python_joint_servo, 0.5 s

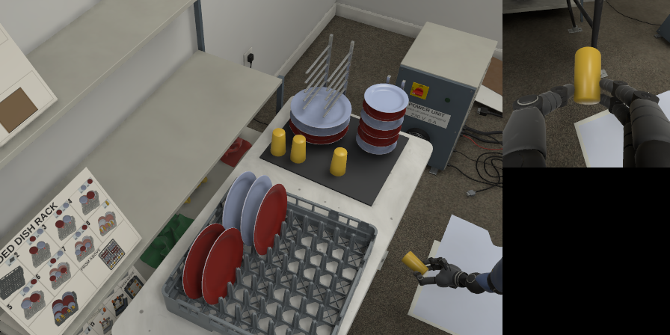R joints 31 48 -131 48 44 -17 -154, 543 -712 300, 75 -5 -66, -6 -100 0, 40, tips 0 -31 176, 15 32 178, -15 32 178. Torso joints 711. Base. Camera 168 545 2219, 50 -43 -75, -67 -74 -1
arm.servo_j([0.544, 0.837, -2.287, 0.837, 0.776, -0.302, -2.694])
arm.gripper.move(0.040)
arm.move_thumb(0.000, -0.031, 0.176)
arm.move_index(0.015, 0.032, 0.178)
arm.move_middle(-0.015, 0.032, 0.178)
torso.move(0.711)
base.move(0.000, 0.000, 0.000)

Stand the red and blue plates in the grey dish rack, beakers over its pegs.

arm.servo_j([0.539, 0.832, -2.287, 0.826, 0.775, -0.302, -2.688])
arm.gripper.move(0.025)
arm.move_thumb(0.000, -0.017, 0.173)
arm.move_index(0.015, 0.020, 0.175)
arm.move_middle(-0.015, 0.022, 0.176)
torso.move(0.720)
